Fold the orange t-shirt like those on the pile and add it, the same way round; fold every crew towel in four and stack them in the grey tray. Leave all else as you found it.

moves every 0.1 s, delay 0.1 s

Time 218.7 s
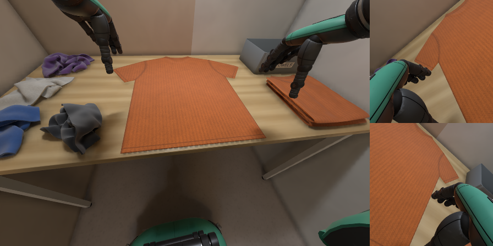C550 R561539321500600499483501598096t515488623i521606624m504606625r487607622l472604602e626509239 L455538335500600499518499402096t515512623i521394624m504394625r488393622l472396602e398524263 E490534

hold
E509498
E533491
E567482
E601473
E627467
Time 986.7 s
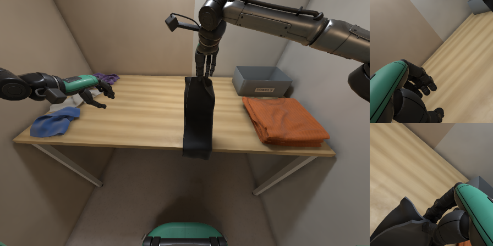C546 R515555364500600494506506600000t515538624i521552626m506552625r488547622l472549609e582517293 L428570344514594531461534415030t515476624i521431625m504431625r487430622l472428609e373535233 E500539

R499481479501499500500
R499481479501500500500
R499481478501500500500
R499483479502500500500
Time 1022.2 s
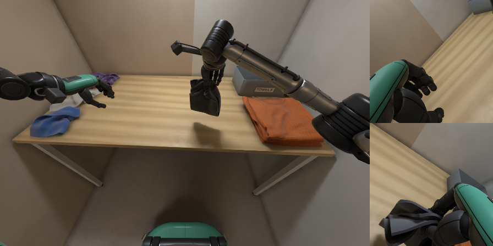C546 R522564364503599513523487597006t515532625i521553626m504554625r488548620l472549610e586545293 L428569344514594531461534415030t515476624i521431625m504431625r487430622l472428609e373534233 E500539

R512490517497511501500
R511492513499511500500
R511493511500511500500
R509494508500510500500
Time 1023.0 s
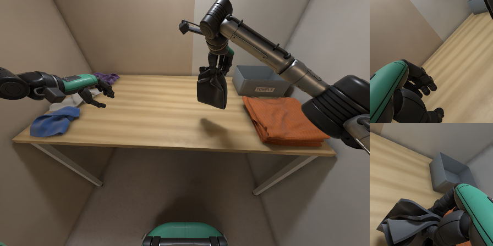C546 R531557375504600506550493586005t513532625i521552626m504554625r488548620l472549610e578538297 L428569344514594531461534415030t515476624i521431625m504431625r487430622l472428609e373534233 E500539

R505498502500504500500
R503499501500503500500
hold
hold
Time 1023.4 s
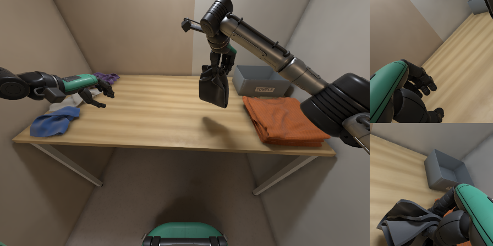C546 R533557376504600506555493583005t513532625i521552626m504554625r488549620l472549610e577537297 L428569344514594531461534415030t515476624i521431625m504431625r487430622l472428609e373534233 E500539

R500499500
hold
hold
hold
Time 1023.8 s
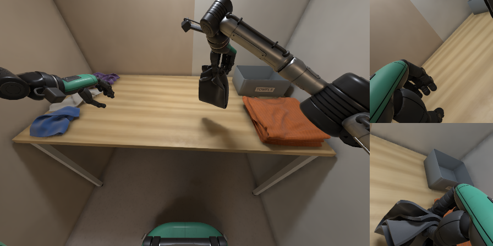C546 R533557376504600506555493583005t513532625i521552626m504554625r488549620l472549610e577537297 L428569344514594531461534415030t515476624i521431625m504431625r487430622l472428609e373534233 E500539

hold
hold
hold
hold
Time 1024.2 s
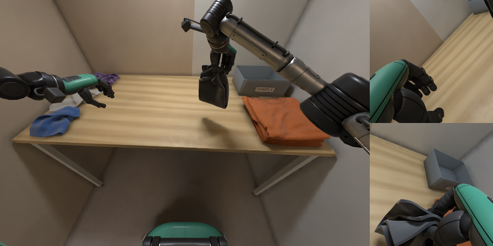C546 R533557376504600506555493583005t513532625i521552626m504554625r488549620l472549610e577537297 L428569344514594531461534415030t515476624i521431625m504431625r487430622l472428609e373534233 E500539

hold
hold
hold
B502498502
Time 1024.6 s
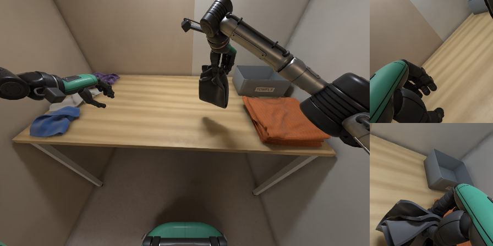C546 R533557376504600506555493583005t513532625i521552626m504554625r488549620l472549610e577537297 L428569344514594531461534415030t515476624i521431625m504431625r487430622l472428609e373534233 E500539

B506494506
R501500500499501501500 B512488511
B518482515
B524476520
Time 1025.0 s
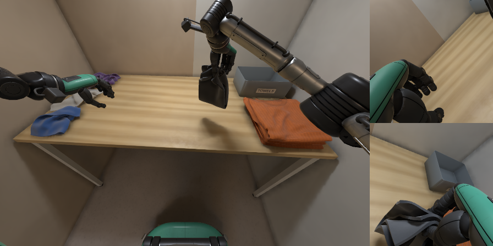C546 R533556376504600506556493583005t513532625i521552626m504554625r488549620l472549610e577537298 L428569344514594531461535415030t515476624i521431625m504431625r487430622l472428609e374534234 E500539

B529472525
R501501501500500500500 B533468529
R500500501 B537465532
B540462535
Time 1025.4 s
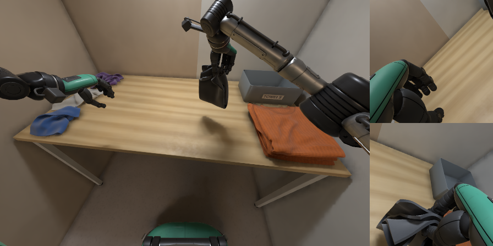C546 R533556376504600506556493582005t513532625i521552626m504554625r488549620l472549610e577537297 L428569344514594531461534415030t515476624i521431625m504431625r487430622l472428609e373534233 E500539

B542460537
B543459537
B543459536
B541460536
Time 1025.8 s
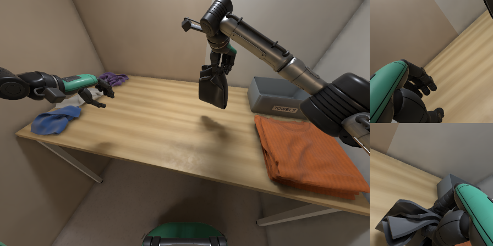C546 R533557376504600506556493582005t514532625i521552626m504554625r488548620l472549610e576537297 L428569344514594531461534415030t515476624i521431625m504431625r487430622l472428609e373534233 E500539

B539462535
B537465532
B533468528
B528472525
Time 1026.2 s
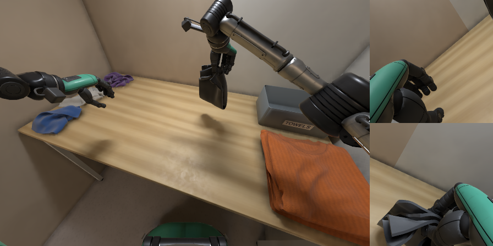C546 R533557376504600506556493582005t514532625i521552626m504554625r488548620l472549610e577537299 L428569344514594531461534415030t515476624i521431625m504431625r487430622l472428609e374534234 E500539

B523477521
B518483516
B512488510
B506494505
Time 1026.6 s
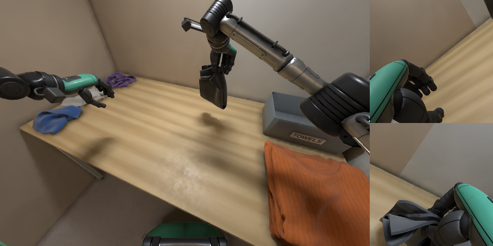C546 R533557376504600506556493582006t515532625i521552626m504554625r488548620l472549610e576537298 L428569344514594531461534415030t515476624i521431625m504431625r487430622l472428609e373534233 E500539

hold
hold
hold
hold
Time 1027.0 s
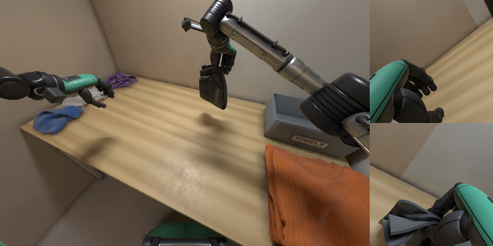C546 R533557376504600506556493582006t515532625i521552626m504554625r488548620l472549610e576537297 L428569344514594531461534415030t515476624i521431625m504431625r487430622l472428609e373534233 E500539

hold
hold
E497500
E479498
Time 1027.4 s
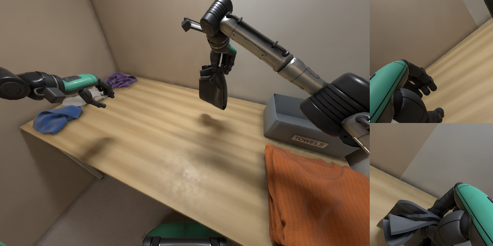C546 R533557376504600506556493582006t515532625i521552626m504554625r488548620l472549610e576537297 L428569344514594531461534415030t515476624i521431625m504431625r487430622l472428609e373534233 E500539

E449496
E414493
E386491
E374490
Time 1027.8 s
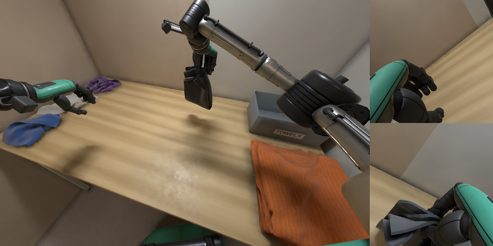C545 R509557379503600506543493590006t515532625i521552626m504554625r488548620l472549610e565538308 L411570331509594533475534410030t515476624i521431625m504431625r487430622l472428609e374535213 E491538

E381490
E405492
E441495
hold
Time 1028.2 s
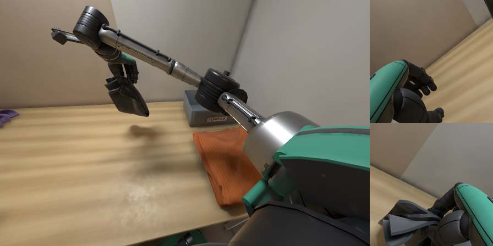C541 R437558364500600507495493600006t515532625i521552626m504554625r488548620l472549610e520539328 L373571276493594533520534408030t515476624i521431625m504431625r487430622l472428609e396536154 E463536

hold
hold
hold
hold
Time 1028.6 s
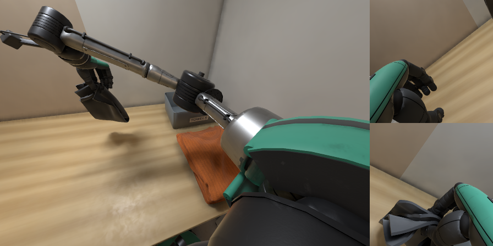C540 R424558357499600507485493599006t515532625i521552626m504554625r488548620l472549610e510539329 L369571263489594532529534411030t515476624i521431625m504431625r487430622l472428609e404536144 E457535

hold
hold
hold
hold
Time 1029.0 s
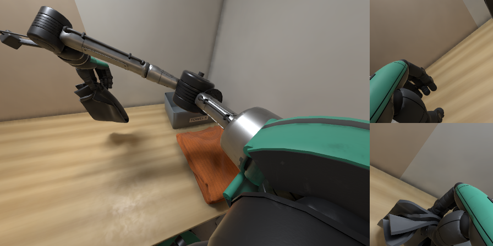C540 R424558357499600507485493599006t515532625i521552626m504554625r488548620l472549610e510539329 L369571262489594532529534411030t515476624i521431625m504431625r487430622l472428609e404536144 E457535

hold
hold
hold
hold
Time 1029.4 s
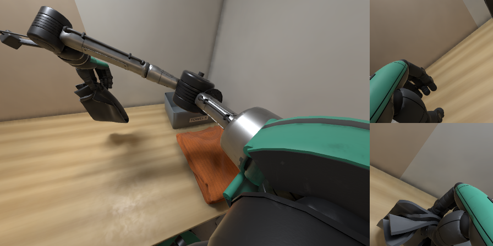C540 R424558357499600507485493599006t515532625i521552626m504554625r488548620l472549610e510539329 L369571262489594532529534411030t515476624i521431625m504431625r487430622l472428609e404536144 E457535

hold
hold
R501499500
R502498501500501500500
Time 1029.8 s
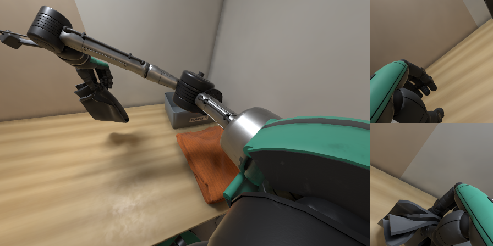C540 R424558357499600507485493599006t515532625i521552626m504554625r488548620l472549610e510539329 L369571262489594532529534411030t515476624i521431625m504431625r487430622l472428609e404536144 E457535

R503498502500502500500
R505497503499503500500
R506496504499503500500
R508495505499504501500
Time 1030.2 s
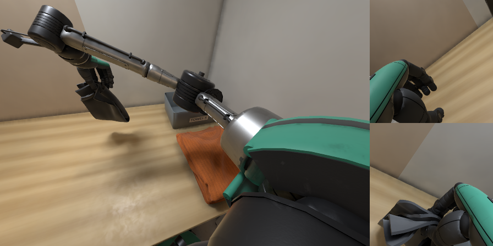C540 R425558358499600506488493599006t515532625i521552626m504554625r488548620l472549610e510539329 L369571262489594532529534411030t515476624i521431625m504431625r487430622l472428609e404536144 E457535

R510494507500505501500
R512493508499507501500
R513492509499508501500
R514492510499508501500
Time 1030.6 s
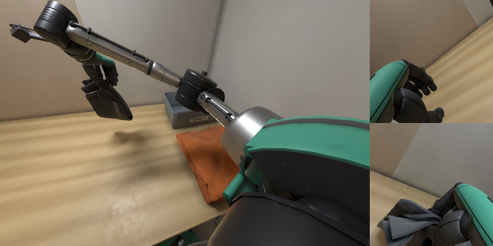C540 R428556360498600506493494600006t515532625i521552626m504554625r488548620l472549610e512538330 L369571262489594532529534411030t515476624i521431625m504431625r487430622l472428609e404536144 E457535

R516492512499509500500
R518491513498511500500
R520490514498512501500
R521490515499512502500
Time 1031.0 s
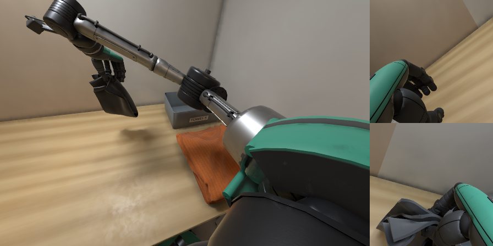C540 R435553365498600504508496600005t514532625i521552626m504554625r488548620l472549610e513537331 L369571262489594532529534411030t515476624i521431625m504431625r487430622l472428609e404536144 E457535

R522490516499513501500
R523490516498513501500e508490503
R523490516498513501500e512484504
R524491517498513501500e514481504
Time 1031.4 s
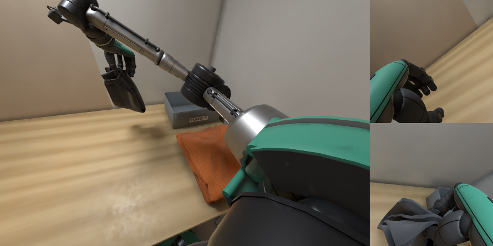C540 R442549371496600503524498597005t513532625i521552626m504554625r488548620l472549610e516535332 L369571262489594532529534411030t515476624i521431625m504431625r487430622l472428609e404536144 E457535

R523491517499514501500e514482502
R523490517499514502500e511483502
R523491516500513502500e510484502
R523492517500513502500e511486501
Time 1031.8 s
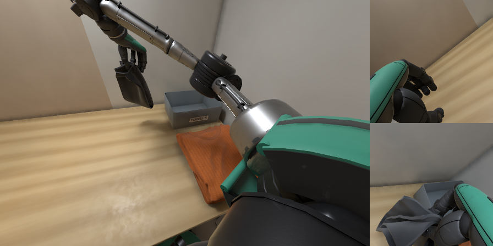C541 R453545379494600502544501590005t512533625i521552626m504554625r488549620l472549610e522527333 L369571262489594533529534411030t515476624i521431625m504431625r487430622l472428609e404536144 E457535

R522490517500513502500e508485500
R523492518499513502500i497473486e508486499
R523493517499513502500e508489499
R523491517500514502500e507489498
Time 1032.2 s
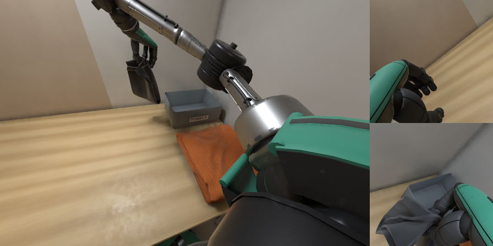C541 R462542386492600503559502580005t511533625i521552626m504554625r487549620l472549610e526522334 L369571262489594532529534411030t515476624i521431625m504431625r487430622l472428609e404536144 E457535

R524495517500514501500e504492499
R524495517500513501500e504492500
R524498516500513501500e504495500
R524498516500513501500e505495500 Le500500500
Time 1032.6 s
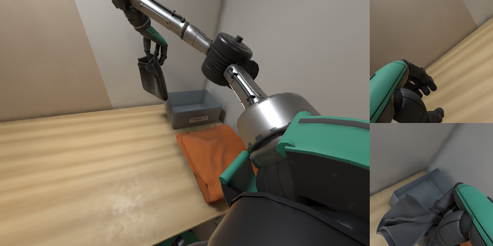C540 R470540392491599504572504569005t511533625i521551626m504554625r487550620l472549610e528518333 L369572263489594532529534411030t515476624i521431625m504431625r487430622l472428609e404537144 E457535

R526499517500512501500
R529501517500511501500t511548473
R530502518500510500500
R531504518500510500500
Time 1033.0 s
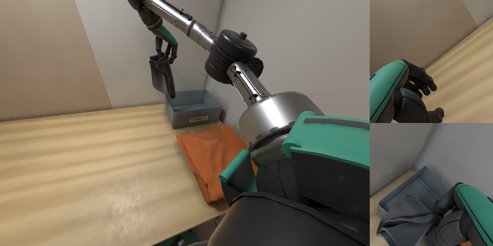C540 R482539400490599506584505554005t510533625i521551626m504554625r487550621l472549610e530517334 L369571262489594532529534411030t515476624i521431625m504431625r487430622l472428609e404536144 E457535

R529505516500510500500
R526505514500510500500
R521506512500510500500
R516507510500510499500
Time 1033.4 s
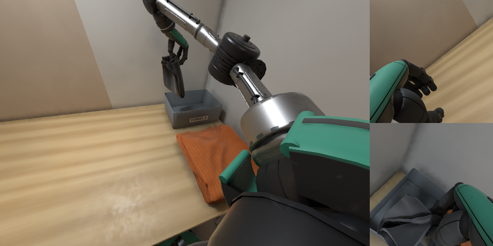C540 R494541407490599507591506542005t509533625i521551626m504554625r487550621l472549610e532518334 L369571262489594532529534411030t515476624i521431625m504431625r487430622l472428609e404536144 E457535

R510510507501507498500
R505512504501503496500m501486493
R504517503500501496500
R503521503500501496500
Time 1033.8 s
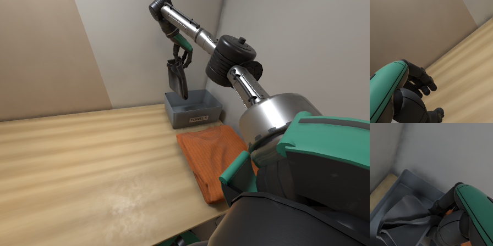C540 R499546410494599508594503533005t509533625i521551626m505554626r487551621l472549610e530520334 L369571262489594532529534411030t515476624i521431625m504431625r487430622l472428609e404536144 E457535

R503523503500501496500
R502524502500500496500
R501524501500500497500e503509502
R501524501500500497500e502506501
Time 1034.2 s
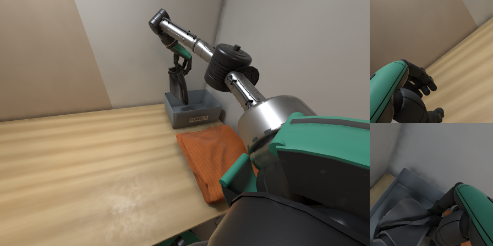C540 R500554412499600508595498532004t510533625i521551626m507555626r487551621l472549610e530524335 L369571262489594532529534411030t515476624i521431625m504431625r487430622l472428609e404536144 E457535

R501522501500500497500e500507501
R501520500
R500518500500501498500
R500514500500501498500
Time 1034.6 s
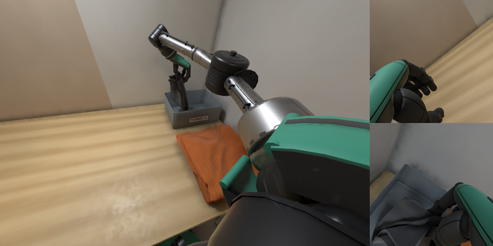C540 R501564412504600508594494533004t510533625i521551626m507555626r487551621l472549610e531527336 L369571262489594532529534411030t515476624i521431625m504431625r487430622l472428609e404536144 E457535

R500512500
R500509500500500499500
R500506500
R500504499
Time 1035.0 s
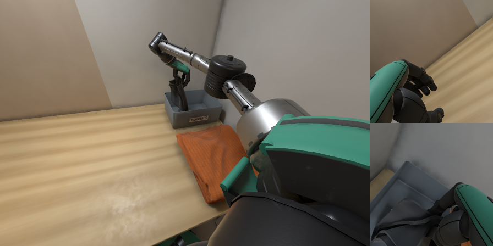C540 R501570412506600508594492532005t510533625i521551626m507555626r487551621l472549610e530530336 L369571262489594532529534411030t515476624i521431625m504431625r487430622l472428609e404536144 E457535

hold
hold
hold
hold
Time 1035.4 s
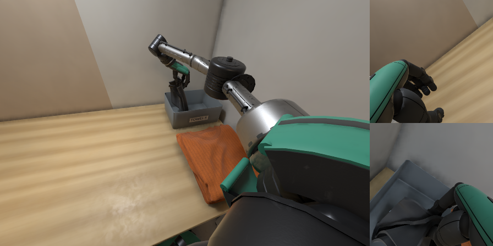C540 R501571412506599508594492532005t510533625i521551626m507555626r487551621l472549610e530530336 L369571262489594532529534411030t515476624i521431625m504431625r487430622l472428609e404536144 E457535

hold
hold
hold
hold
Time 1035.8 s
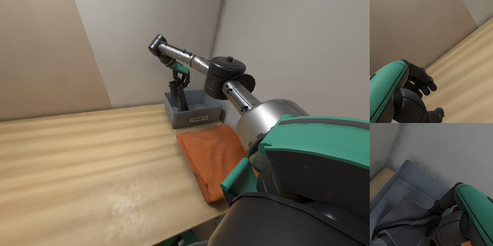C540 R501571412506600508594492532005t510533625i521551626m507555626r487551621l472549610e530530336 L369571262489594532529534411030t515476624i521431625m504431625r487430622l472428609e404536144 E457535

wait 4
R500500500500500499500
R499500500500501499500
R498501499
R498501499501502500500
R498501499501502500500
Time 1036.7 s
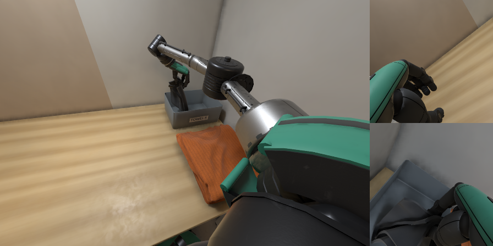C540 R501571412507599508595491531004t510533625i521551626m507555626r487551621l472549610e529531336 L369571262489594532529534411030t515476624i521431625m504431625r487430622l472428609e404536144 E457535

R498501499501502499500
R498502499501503499500
R498503499502503499500
R497504499502503499500
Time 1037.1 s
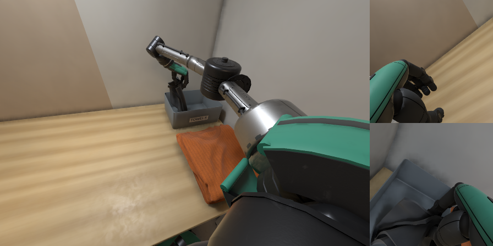C540 R500572412508599509595490529004t509533625i521551626m507555626r487551621l472549610e527531335 L369571262489594532529534411030t515476624i521431625m504431625r487430622l472428609e404536144 E457535

R497505498502504499500
R498506498502504499500
R498507499502504499500
R498508499502504499500
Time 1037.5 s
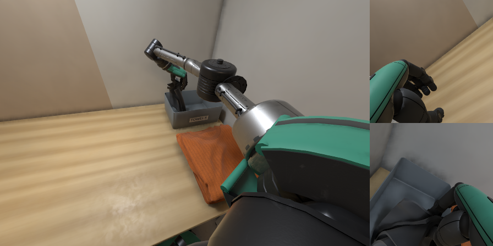C540 R499574411509599511597488523004t509533625i521551626m507555626r487551621l472549610e524532335 L369571262489594532529534411030t515476624i521431625m504431625r487430622l472428609e404536144 E457535

R499509499501504499500
R500510500501504499500
R501511500
R504509501500501502500
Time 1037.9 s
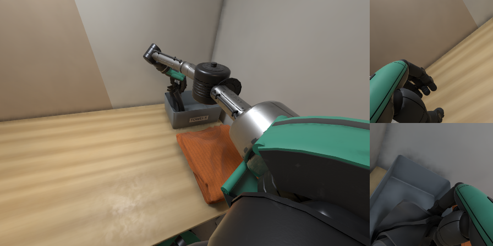C540 R498578411512599513598486517004t509533625i521551626m507555626r487551621l472549610e521534334 L369571262489594532529534411030t515476624i521431625m504431625r487430622l472428609e404536144 E457535

R507505503499499504500
R512502505499499505500
R515502505499499505500
R517502506499499504500
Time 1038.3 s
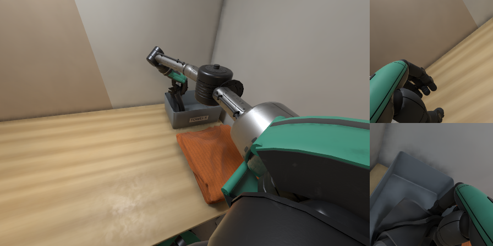C540 R501581412507599512598491517004t509533625i521550626m507555626r487551621l472549610e525535335 L369571262489594532529534411030t515476624i521431625m504431625r487430622l472428609e404536144 E457535

R516502506499499504500
R515502506500499505500
R514503505500499505500
R513504505499498505500
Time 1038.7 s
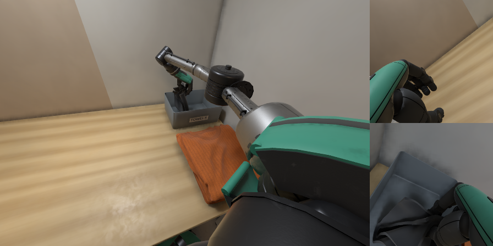C540 R507582415501599511598497519004t509533625i521550626m507555626r487551621l472549610e533536336 L369571262489594532529534411030t515476624i521431625m504431625r487430622l472428609e404536144 E457535

R513504505499498505500
R513505505499499505500
R513506504499499505500
R512507504499499505500
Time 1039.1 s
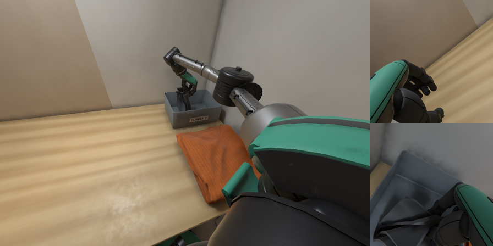C540 R512584417494599510598504521004t509533625i521550626m507555626r487551621l472549610e539537337 L369571262489594533529534411030t515476624i521431625m504431625r487430622l472428609e404536144 E457535

R511507504499499504500
R510508504498499504500
R510509504498499504500
R510509503499499504500
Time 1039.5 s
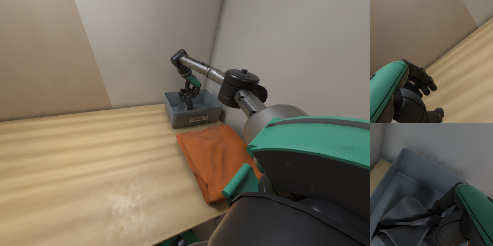C540 R516587418488599507597510522004t509533625i521550626m507555626r487551621l472549610e543538337 L369571262489594532529534411030t515476624i521431625m504431625r487430622l472428609e404536144 E457535

R510510503499499504500
R510510503499498503500
R510510503499498502500e506500500
R509509503499499502500
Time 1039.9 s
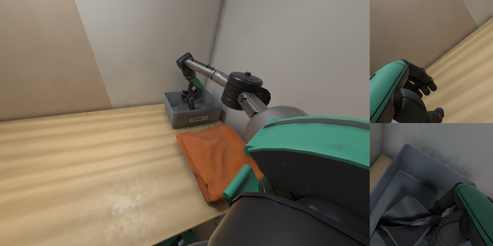C540 R520592420483598505596515524004t509533625i521550625m507555626r487551621l472549610e547539337 L369571262489594532529534411030t515476624i521431625m504431625r487430622l472428609e404536144 E457535

R508509503500499502500
R509510503500499502500
R509510503500499502500
R509510503499499502500
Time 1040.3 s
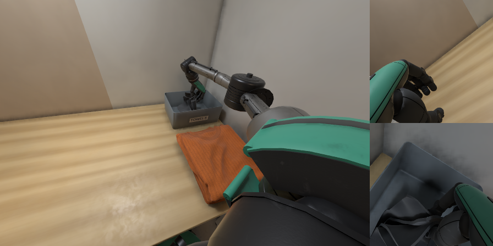C540 R523596421480598504595518525004t509533625i521550625m507555626r487551621l472549610e549540337 L369571262489594532529534411030t515476624i521431625m504431625r487430622l472428609e404536144 E457535

R509510503499498502500
R508511503
R509510503500499501500
R508510502
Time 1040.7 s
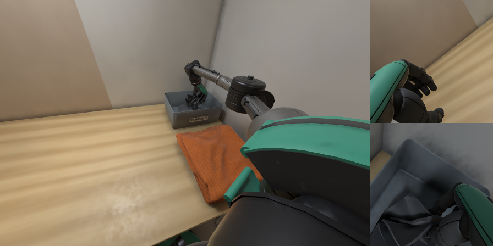C540 R527600422478598503594520527004t509533625i521550625m507555626r487551621l472549610e550542337 L369571262489594532529534411030t515476624i521431625m504431625r487430622l472428609e404536144 E457535

R508510502499499501500
R508511502
R508510503
R507510503
